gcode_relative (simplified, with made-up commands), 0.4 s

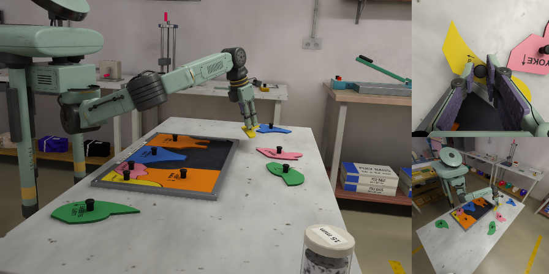R 770 240 90, 25 24 -94, 70 -71 0, 18. Base. Camera 999 -1068 387, -28 92 -26, 95 30 4

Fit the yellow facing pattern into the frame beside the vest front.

G91 G1 X-33.6 Y-6.8 Z0.0 A-0.2 B-0.2 C-29.1 S15.4
